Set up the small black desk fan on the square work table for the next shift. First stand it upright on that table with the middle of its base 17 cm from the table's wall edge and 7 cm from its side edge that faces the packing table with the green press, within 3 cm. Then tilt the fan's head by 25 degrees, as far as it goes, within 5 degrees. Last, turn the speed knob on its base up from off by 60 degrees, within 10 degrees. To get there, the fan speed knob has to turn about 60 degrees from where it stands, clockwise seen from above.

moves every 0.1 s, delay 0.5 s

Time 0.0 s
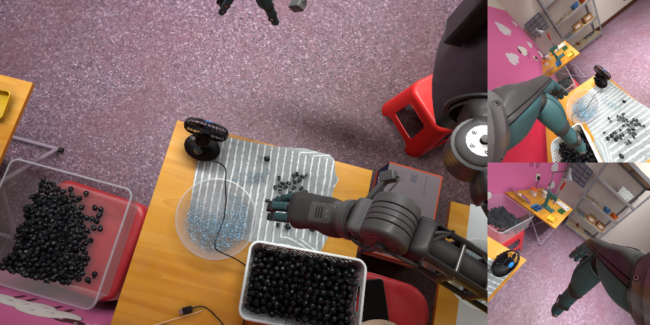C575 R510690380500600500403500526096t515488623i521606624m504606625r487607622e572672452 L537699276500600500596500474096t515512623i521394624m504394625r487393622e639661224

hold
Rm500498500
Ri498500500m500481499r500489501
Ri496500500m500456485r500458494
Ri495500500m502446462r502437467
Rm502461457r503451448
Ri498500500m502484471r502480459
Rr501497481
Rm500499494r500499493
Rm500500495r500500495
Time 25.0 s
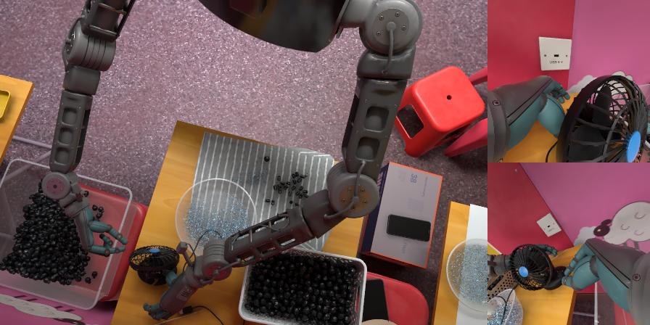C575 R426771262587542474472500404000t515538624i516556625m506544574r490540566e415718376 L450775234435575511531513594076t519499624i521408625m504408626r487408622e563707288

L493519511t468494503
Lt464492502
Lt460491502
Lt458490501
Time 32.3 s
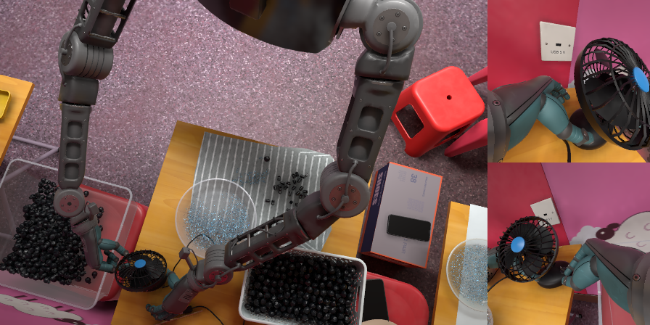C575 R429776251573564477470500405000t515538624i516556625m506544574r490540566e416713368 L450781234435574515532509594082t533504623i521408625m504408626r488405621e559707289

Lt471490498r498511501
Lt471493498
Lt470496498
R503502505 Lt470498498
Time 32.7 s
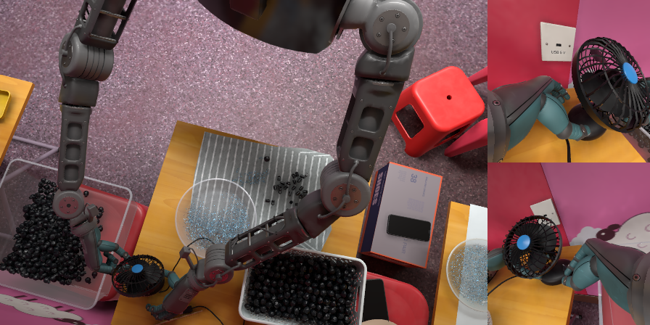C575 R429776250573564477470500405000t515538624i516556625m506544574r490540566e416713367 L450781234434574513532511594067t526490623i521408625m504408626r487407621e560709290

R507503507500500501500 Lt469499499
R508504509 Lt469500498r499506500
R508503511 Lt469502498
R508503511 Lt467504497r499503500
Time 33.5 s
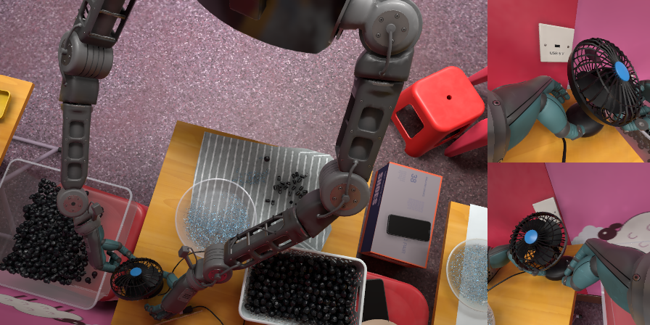C575 R432777252573565477470500405000t515538624i516556625m506544574r490540566e415714370 L449780234434574514532511594067t524490624i521408625m504408626r487412622e560709290

R502502505 Lt465511495r499498500
Lt465512494r499496500
Lt465513494r499495500
Lt464514493r499495500
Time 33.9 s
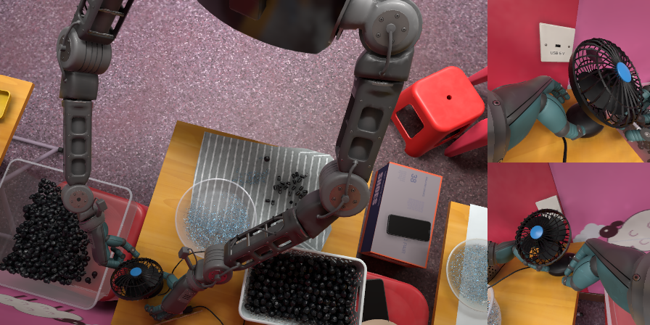C575 R433777254573565477470500405000t515538624i516556625m506544574r490540566e414715372 L449780234434574514532510594068t524491625i521408625m504408626r487413622e560709290

Lt464515493r499496500
Lt464515493r499497500
R503503508 Lt485506497r497498501
R502503508 L503522509t498499500i500505500m500501499r498506501
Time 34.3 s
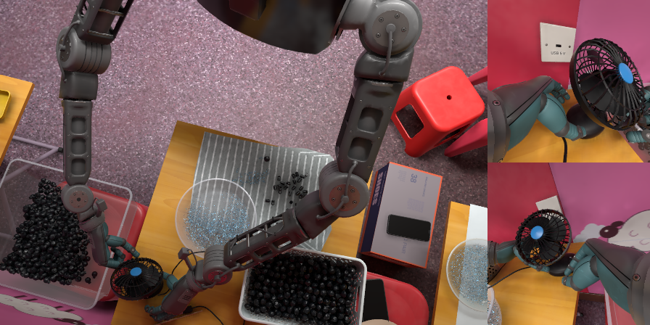C575 R433777253573565477470499405000t515538624i516556625m506544574r490540566e414715372 L449780233434574514531510595070t524493625i521408625m504408626r487411622e559708290

L504523509t503487501i500509501m500504500
L503523510t503476500i500513500m500506499
Lt500475499i500512500m500507500r496507501
L501521508t496485499i500506500r496511501
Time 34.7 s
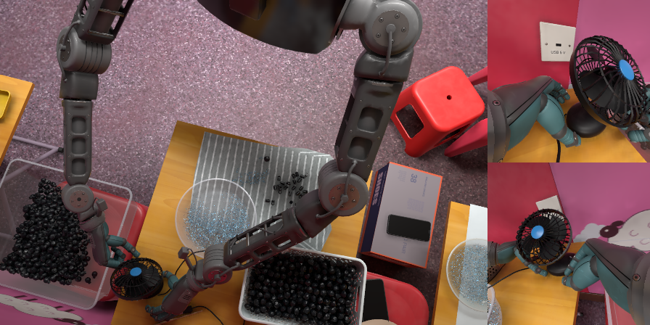C575 R434777254573565477470499405000t515538624i516556625m506544574r490540566e413715373 L449781233435575513531511594078t511501624i521408625m504408626r489408621e559709290

L501522507t495495499i500504500m499507500r495518501
R499497505 L502522508t494505500i500501500m499506500r495519502
R497493509 L502523509i500499500
R492495509 L503524511t494502500i500499500m499503500r496517501
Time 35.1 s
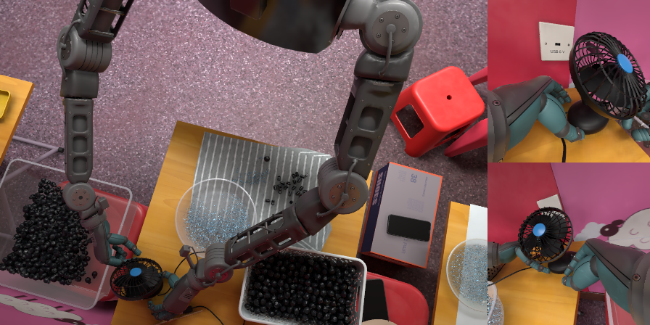C575 R434777255573565477470500405000t515538624i516556625m506544574r490540566e413715373 L450782233435576511532514594060t520491625i521420625m505412625r492406620e559710291

R488499504 Lt494510500i500485500m499488500r496498501
R487501497501501500500 Lr496494501
R489502493501502500500
R491502491500503500500
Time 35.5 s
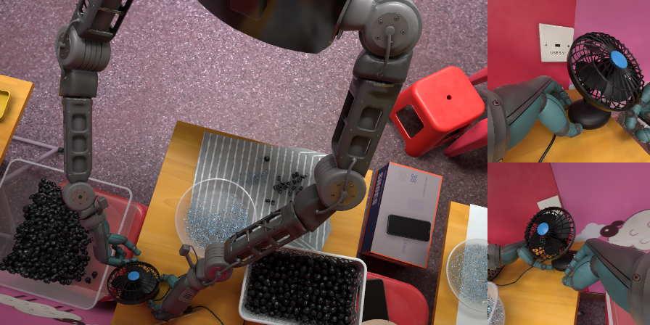C575 R434776255573565477470499405000t515538624i516556625m506544574r490540566e413715374 L449782232434575508531517593049t521486625i521424625m505420625r492412621e558713294

R491503492
R494502495500501500500
hold
hold
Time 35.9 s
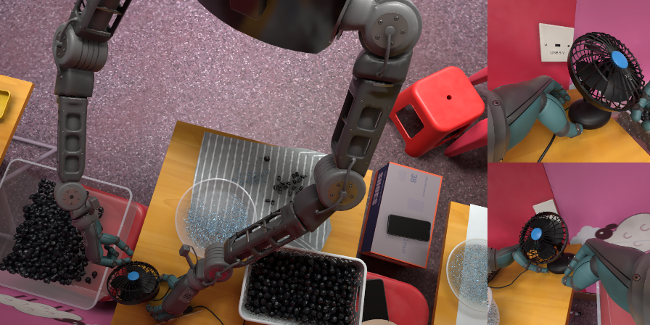C575 R429775254572565477469500405000t515538624i516556625m506544574r490540566e412714374 L449782232434575508531517594060t521485625i521410626m505410625r493412620e558713294

hold
hold
hold
R499501504
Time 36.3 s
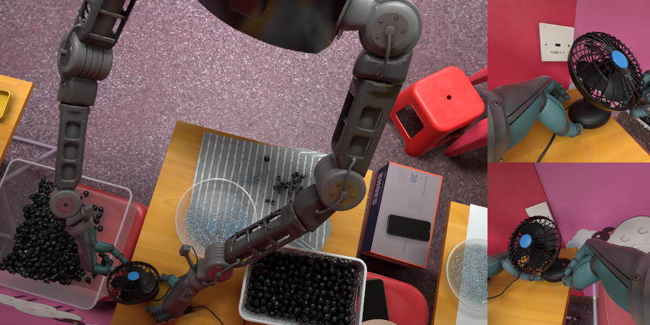C575 R426775249572564475467500406000t515538624i516556625m506544574r490540566e415713367 L449783232434575509531516594062t521485625i521409625m505408625r493411620e558713294

R498501503
hold
hold
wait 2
L503524511504500498500e491505507
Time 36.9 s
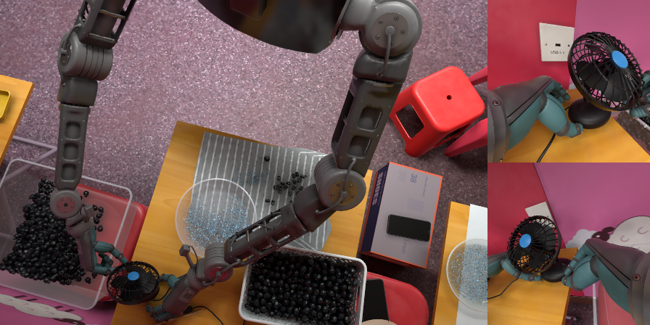C575 R426775249572565475467500406000t515538624i516556625m506544574r490540566e415713368 L450783232434575509531516594062t521485625i521409625m505408625r493411620e558713294

Le491508510
L503524512
Le491507509
L503525513e491508511
Le491508511
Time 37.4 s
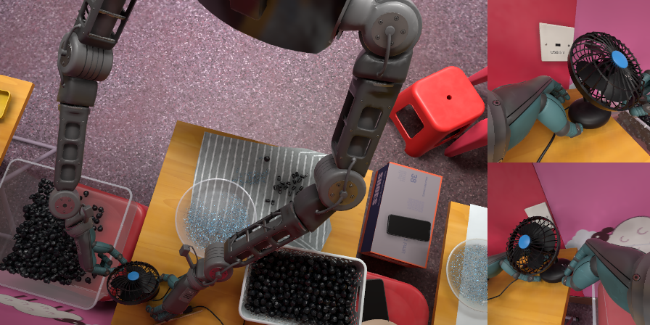C575 R426775249572565474467500406000t515538624i516556625m506544574r490540566e416712367 L449783232434575509531516594062t521485625i521409625m505408625r493411620e558713294

Le491507510
L503525514505501497500e491508510
L503521513e494507508
L503512511r494496502e500503503
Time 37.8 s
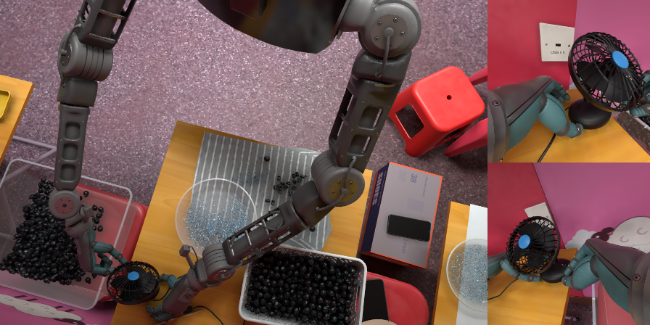C575 R426775249572565475467500406000t515538624i516556625m506544574r490540566e416712367 L450782232434575508530517594062t522486625i521409625m505408625r493412620e558717298

L503503509e505499498
L504494504e507497495
L508486498e513496493
L515478493t499503499e522496492
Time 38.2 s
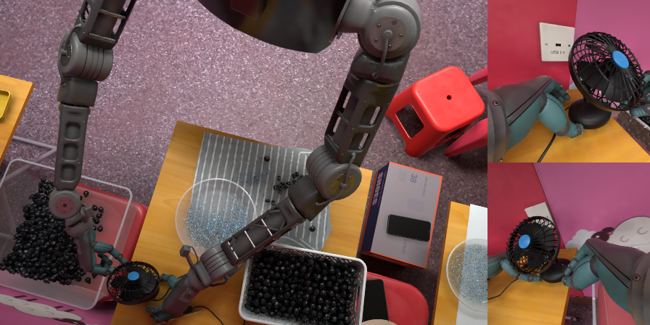C575 R426775249572565475467500406000t515538624i516556625m506544574r490540566e416712367 L450782231434575508530517594063t522487625i521409625m505408625r493412620e557720301

L519475491504499501500e526494490
L517481493506499501500t500501500
L508491498
hold
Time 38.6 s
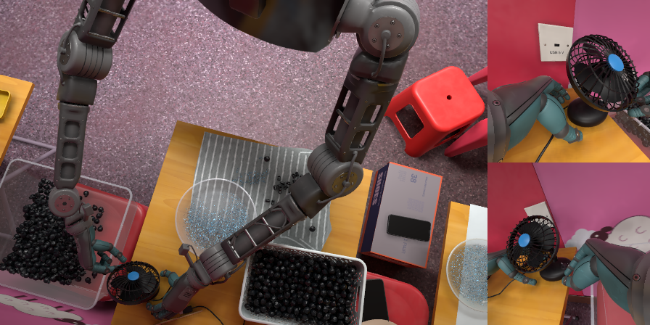C575 R425775250572565475467500406000t515538624i516556625m506544574r490540566e415713367 L451779233436576511531513594073t515496625i521409625m504408625r488407622e560720300

hold
hold
hold
L502495498507498501500
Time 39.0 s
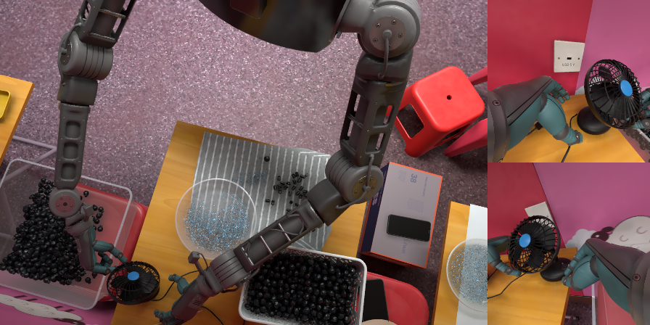C575 R426775250572565475467500406000t515538624i516556625m506544574r490540566e415712367 L458771230435575514530509595075t515498624i521409625m504408625r487408622e568718298

R500500500 L503491497514497502500
L503489496517496502500
L503489496518496502500
L504488497519496502500
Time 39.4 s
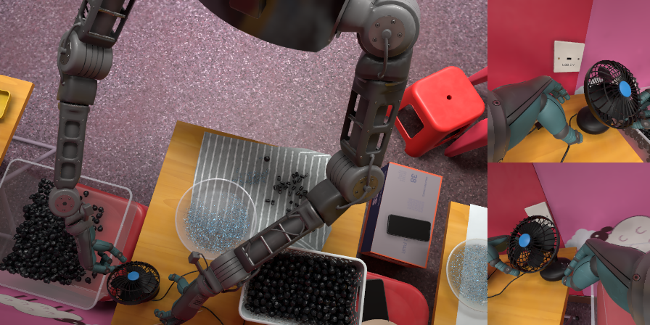C575 R425775250572565475467500406000t515538624i516556625m506544574r490540566e415712367 L457771230435575514530508595075t515498625i521409625m504408625r487408622e569718297

L504489497519496502500
L504489497519495502500
L503489497518495502500
L502488497518496502500
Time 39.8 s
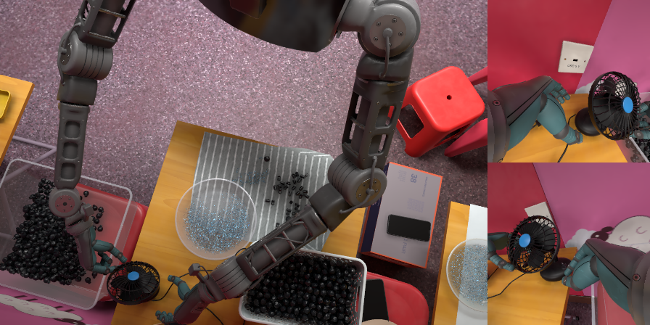C575 R425775250572565475467500406000t515538624i516556625m506544574r490540566e415712367 L458766230432568527525487596075t515498625i521409625m504408625r487408622e569715294

L500486497518496502500
L496484497519496502500
L493481498518496502500
L491479498517496501500
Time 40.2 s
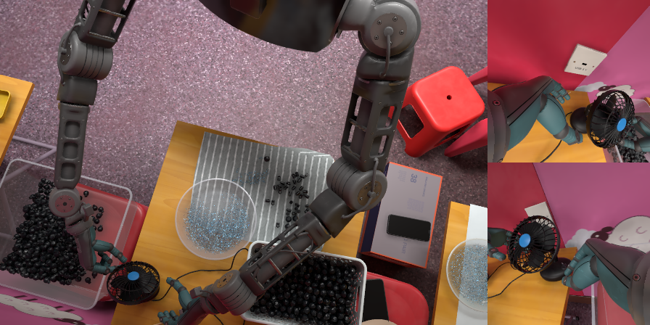C575 R425775250572565475467500406000t515538624i516556625m506544574r490540566e415712367 L460761229427556540520461590075t515498625i521409625m504408625r487408622e567712292

L491481499514497501500
L494489499508498501500
L498497500
hold
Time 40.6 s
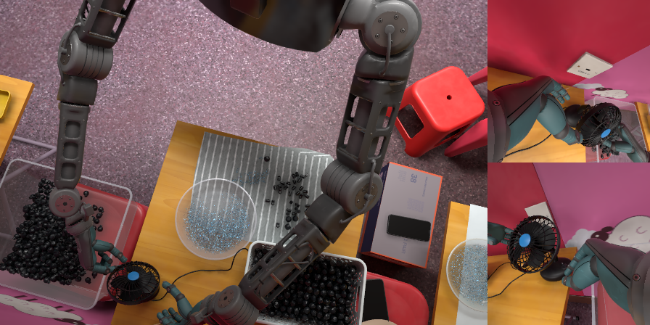C575 R426775250572565475467500406000t515538624i516556625m506544574r490540566e415712367 L459755228423543548517441579075t515498625i521409625m504408625r487408622e564710290

hold
hold
hold
L493504504t500496500i500505500m500505500r500505500
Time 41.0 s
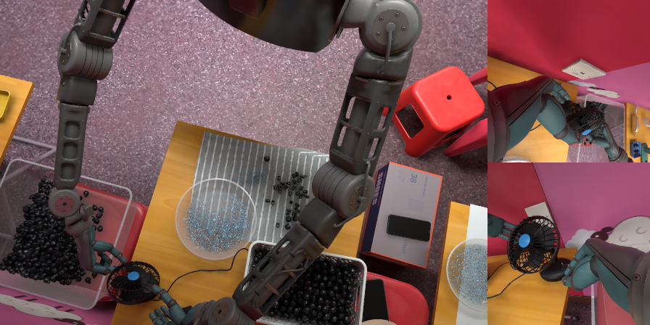C575 R425775250572565475467500406000t515538624i516556625m506544574r490540566e415712367 L456748227421533551515429569075t515498625i521409625m504408625r487408622e559706288

L486507508
L483508511t500496500i500505500m500505500r500505500
L483506511t500496500i500504500m500504500r500505500
L486506509t500496500
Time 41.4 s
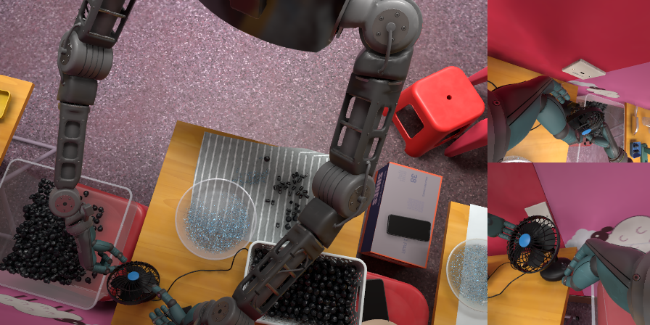C575 R425775250572565475467500406000t515538624i516556625m506544574r490540566e415712367 L456748227421533551515429569075t515498625i521409625m504408625r487408622e559706288

L488505508i500502500m500501500r500502500
L493504505t501486499i500508500m500504500
Lt500495500i500503500m500502500
Lt500502500i500498500m500500501
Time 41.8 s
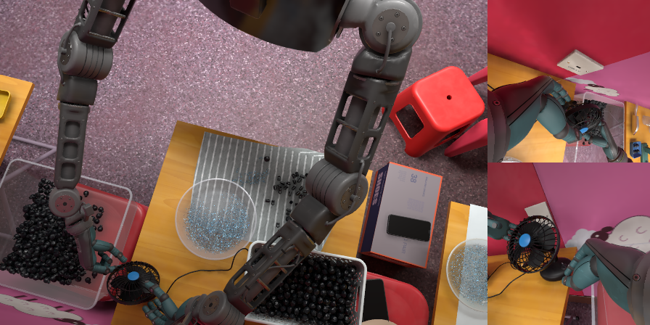C575 R425775250572565475467500406000t515538624i516556625m506544574r490540566e416712367 L450751231421533551515429569065t515494625i521414625m504414625r487413622e555706289

Lm500499500
Lt500499500i500503500m500502500r500502500
Lt500495500m500505500r500505500
Li500505500m500505500r500505500
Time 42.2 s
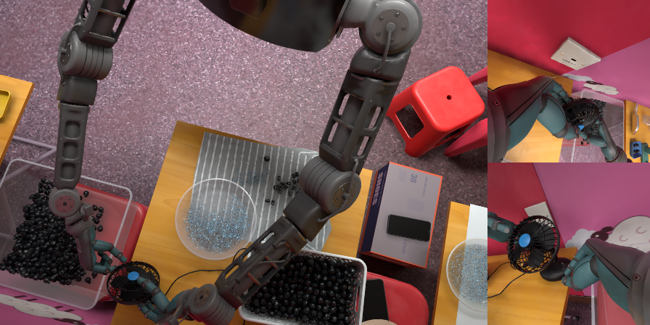C575 R425775250572565475467500406000t515538624i516556625m506544574r490540566e415712367 L446752233421533551515429569049t516483624i521421626m504418625r487416622e552707290

Lt500496500i500505500m500505500r500505500
Lt500496500i500505500m500505500r500505500
Lt500496500i500506500m500505500r500505500
Lt500496500i500501500m500505500r500505500
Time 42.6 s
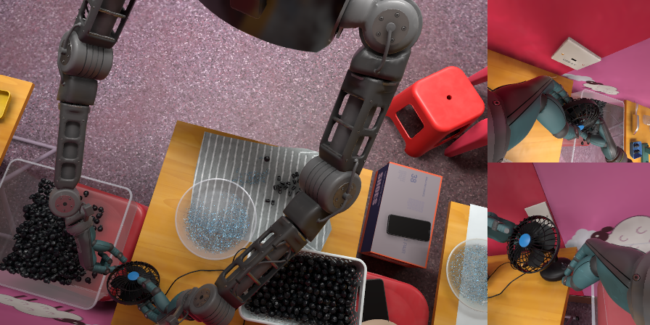C575 R425775250572565475467500406000t515538624i516556625m506544574r490540566e416712367 L446752233421533551515429569053t515487624i521420626m504418625r487417622e552707290

Lt500499500i500502500m500501500r500507500
Lt501485497i500510498m500504499
Lt502471492i500517496m500508497r500504499
Lt503464488i500520494m500510497r501506498
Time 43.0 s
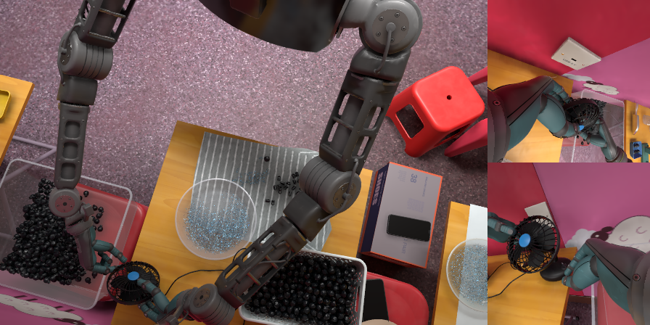C575 R425775250572565475467500406000t515538624i516556625m506544574r490540566e416712367 L446752233421533551515429569042t515482625i521425626m504425625r487424622e552707290

hold
Lt503464488i499522494m501511497
Lr500505499
hold
hold
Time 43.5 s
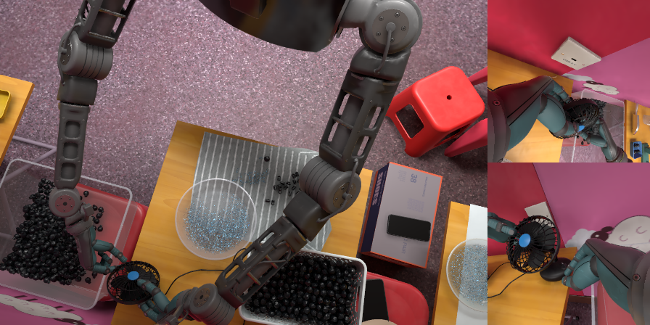C575 R425775250572565475467500406000t515538624i516556625m506544574r490540566e416712367 L446752233421533551515429569037t516480625i521428625m504428625r487428622e552707290

L502495502500499500500e509500497
L505489505500498500500
L512489511500495500500
L519495518500493500500
L523499523501492500500
L522499524501491501500
L517502520500493501500
L511506513500496501500
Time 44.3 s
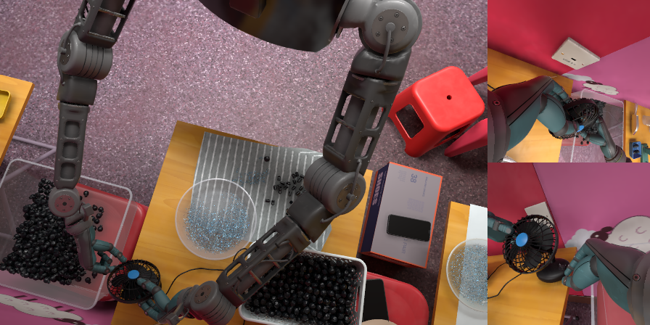C575 R425775250572565475467500406000t515538624i516556625m506544574r490540566e416712367 L448750235420533549513429569037t516479624i521427626m504428625r487429622e560709290

L505508506500498500500
L502508501
L500506500
L500504500
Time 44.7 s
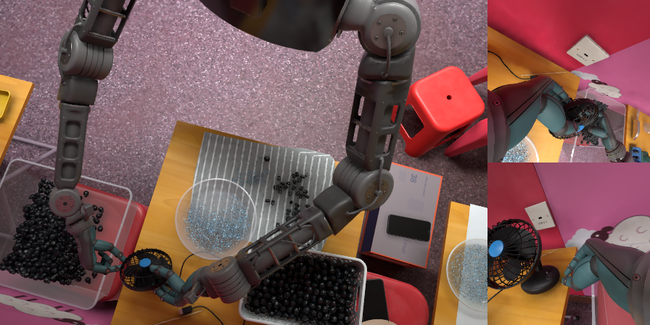C575 R426775250572565475467500406000t515538624i516556625m506544574r490540566e416712367 L457750245414533539504429570037t516479625i521427626m504428625r487429622e576715295

hold
hold
Lt500475494i500514497m500506498r500503499
L500501501t500494499i500503499m500502499r500501500
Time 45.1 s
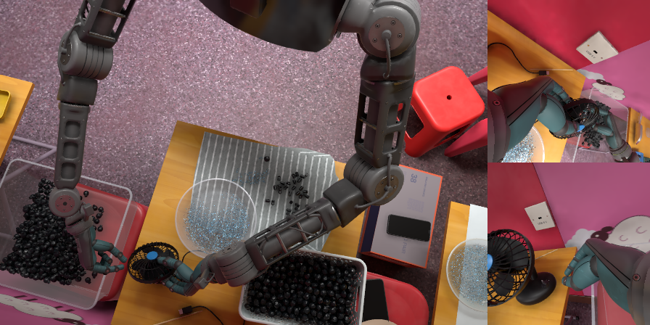C575 R425775250572565475467500406000t515538624i516556625m506544574r490540566e416712367 L459752247413533536502429571037t516480625i521428626m504428625r487428622e578717296

Lt500501500i500498500m500498500r500498500
L502500500t500503500i500496500m500496500r500496500
L510497496t500506500i500494500m500494500r500493500
L520494491t499518499i500482500m500483500r500485500
L527493488496501499500t499525499i500477500m500477500r501482500
L528496487492503498500t499518500i500482500m500481500r500482499
L523502490488505496500r500487499
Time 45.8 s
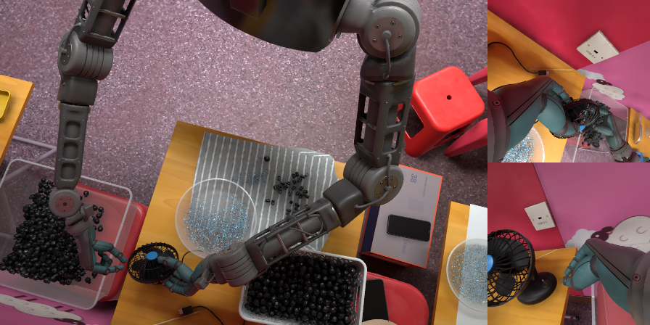C575 R426775250572565475467500406000t515538624i516556625m506544574r490540566e416712367 L459753247413533536503429570041t516482625i521426625m504426625r487427622e578717296

L516507493485505495500
L511508496484506494500t500499500r500497500
L510509496484506494500e509495498
L507508494484505495500
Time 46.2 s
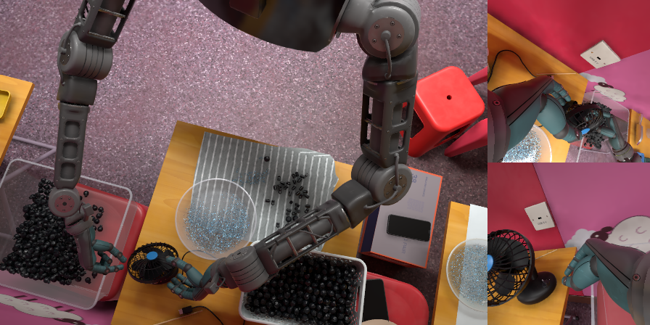C575 R426775250572565475467500406000t515538624i516556625m506544574r490540566e416712367 L468750243414536536502432573084t515504625i521404626m504405626r488409622e586715296

L503509493484505495500
L496509493484506494500
L490509492484506494500
L486508491484506495500
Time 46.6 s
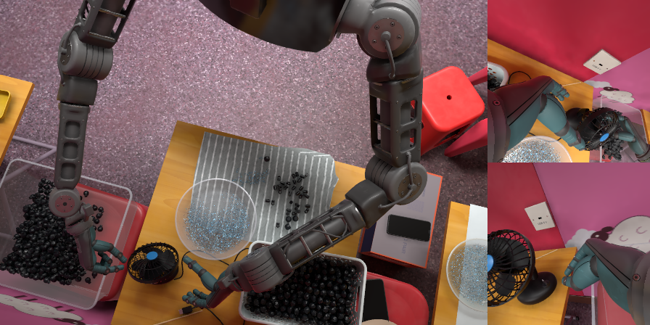C575 R425775250572565475467500406000t515538624i516556625m506544574r490540566e416712367 L475754241420550534504449586092t515507624i521400626m504400625r487399621e591713296

L486509490484505494500
L486508490484505494500
R501500500 L485509492484505495500
R506500500500498500500 L482513493485505495500
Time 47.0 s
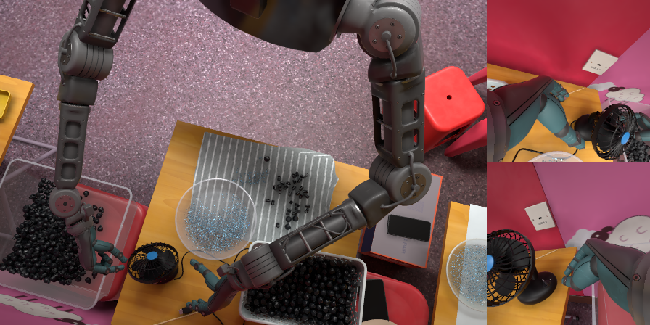C575 R426775250572565475467500406000t515538624i516556625m506544574r490540566e416712367 L476758238426562527508468594092t515506624i521400626m504400625r487399621e591713295

R512500500500497500500 L479518496487504495500
R514499500500496500500 L477522500492503497500
R512499500500496500500 L478523504
R507499500 L480518505
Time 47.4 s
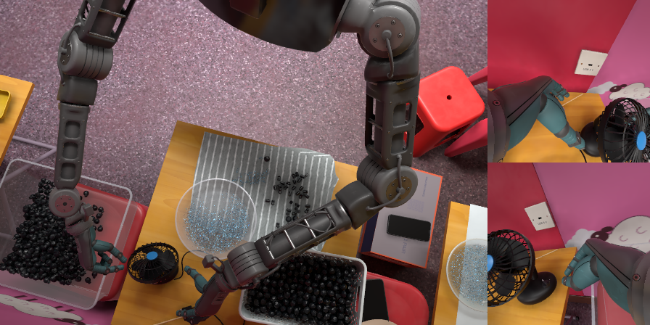C575 R426775250572565475467500406000t515538624i516556625m506544574r490540566e416712367 L470762233434574517514490599092t515507624i521400626m504400625r487399621e584714294

L484510504
L491504501
hold
hold
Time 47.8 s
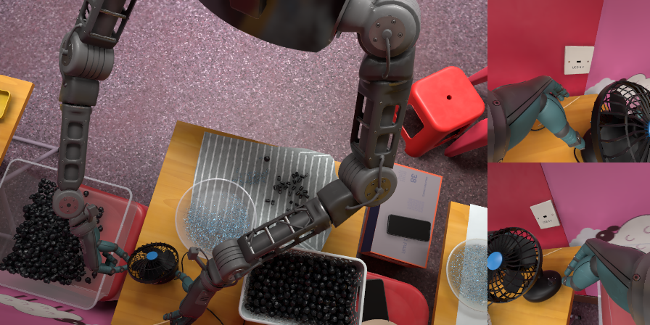C575 R430775250573565477470500404000t515538624i516556625m506544574r490540566e416713367 L462769231440580507520507598092t515507624i521400626m504400625r487399621e573717296

hold
hold
hold
hold
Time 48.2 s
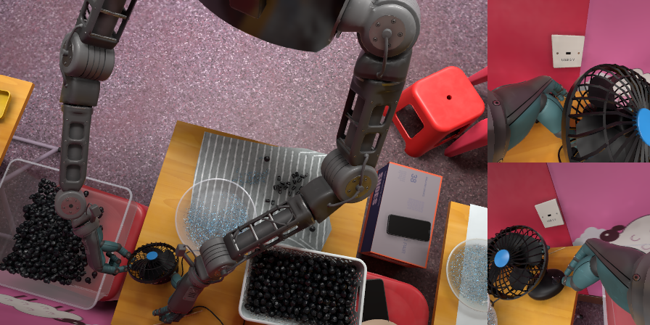C575 R431775250573565479472500404000t515538624i516556625m506544574r490540566e417713366 L455774232440580507520507598092t515507624i521400626m504400625r487399621e565718298

hold
R501500498
R500499497
R500498497
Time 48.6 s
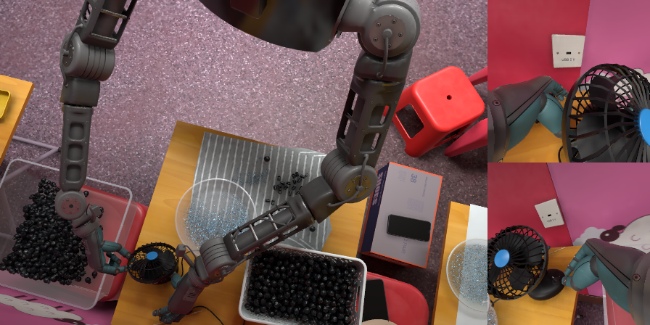C575 R431775250573565479472500404000t515538624i516556625m506544574r490540566e417713366 L455774232440580507520507598092t515507624i521400626m504400625r487399621e565718298

R500499498
hold
hold
L499500501
L494501502
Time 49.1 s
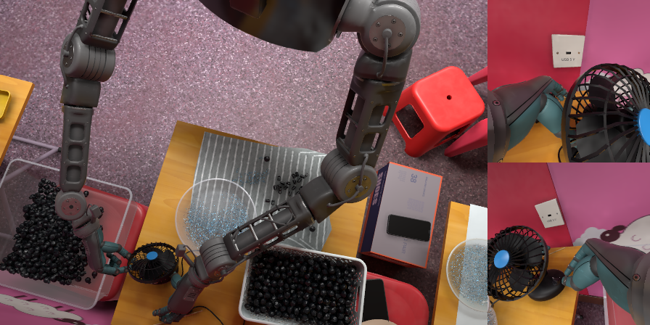C575 R432775250573565479472500404000t515538624i516556625m506544574r490540566e417712366 L455774232440580507520507598092t515507624i521400626m504400625r487399621e565718298

L489502502
L490504502
L495507502
L502512501
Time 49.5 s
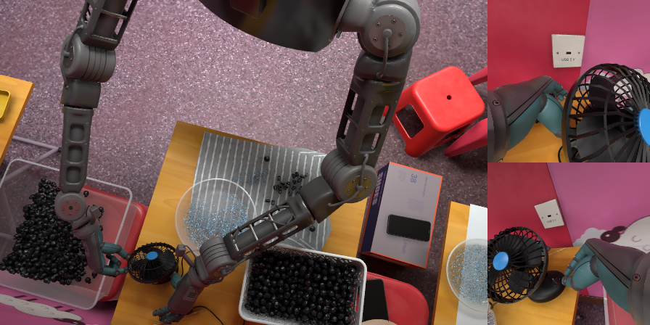C575 R432775249573565479472500404000t515538624i516556625m506544574r490540566e417712365 L455774232440580507520507598092t515507624i521400626m504400625r487399621e565718298

L506518501
R499501502500499499500 L508523503
R499502504 L508526505t491495501e499505505
R499502504500499500500 L507527506t489494502e497506506
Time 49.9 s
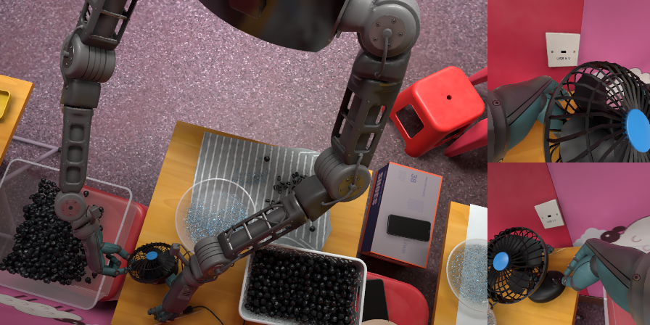C575 R431775249573565479472500404000t515538624i516556625m506544574r490540566e417712365 L451775233440579507520507598093t515507624i521400626m504400625r487399621e562718299

R499502505500499500500 L505527507t483492503e495508509
L503524509t479490503e494510511
Lt476488504e494510512
Lt475486504
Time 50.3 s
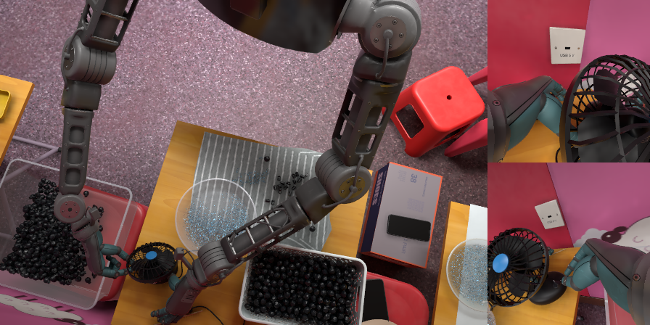C575 R432774248574564479473500404000t515538624i516556625m506544574r490540566e418712365 L454778231439579509520505598096t528512623i521400626m504400625r487399621e562718298

Lt473485504
Lt470484503r498501501
Lt468482503
Lt468481503
Lt468480503
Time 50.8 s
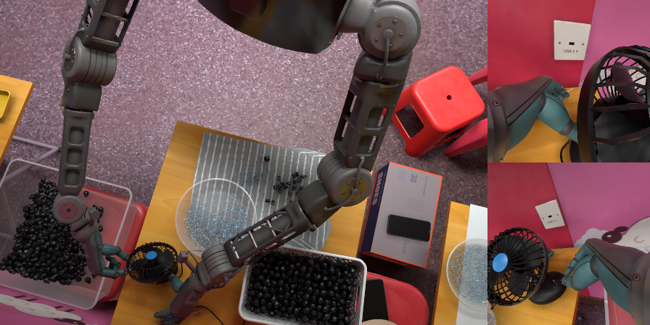C575 R431775248574564480474499403000t515538624i516556625m506544574r490540566e418712364 L455780230438578511521503598096t535514622i521400626m504400625r489399621e563717297

R500502505 Lt467478503
R500502507 Lt466477503
R500502509 Lt466476503r501500500
Lt466475503
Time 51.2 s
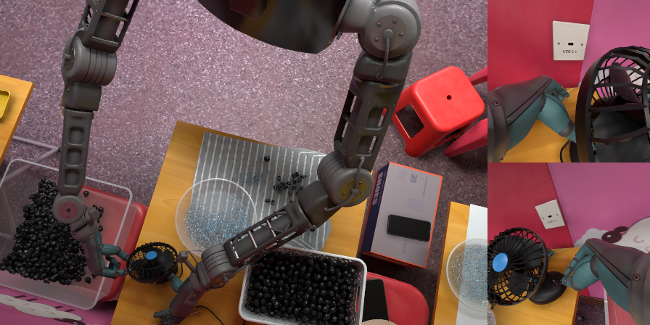C575 R431775248574564480474499403000t515538624i516556625m506544574r490540566e418712364 L455780231439578510521504598096t535514622i521400626m504400625r487399622e563717297

R501502505
Lt466474503
hold
Lt466473503
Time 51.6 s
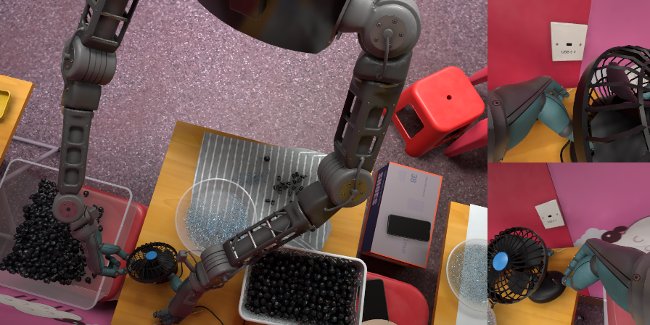C575 R431775249574564480474499403000t515538624i516556625m506544574r490540566e417713366 L455780231440579510523505597096t535513622i521400626m504400625r487400622e563716296

R505503506501498500500
R510505509501496500500 Lt466472503
R512505509501496500500
R511504509 Lt466471503
R509503509500499500500
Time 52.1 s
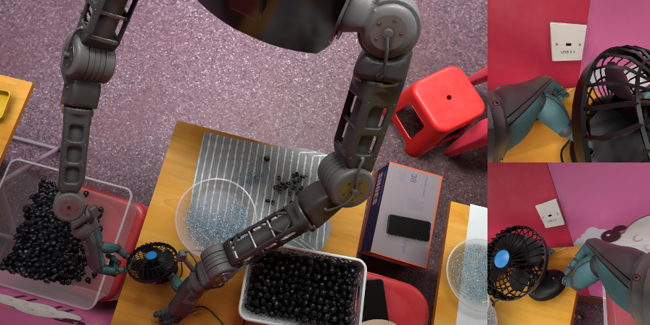C575 R431775250574564480474499403000t515538624i516556625m506544574r490540566e417713366 L455780231440579510523505597096t535513622i521400626m504400625r488399622e563716296

R507503511 Lt466471503
R508504511i500499500 Lt467470504
R511505512
R510504510 Lt467469504
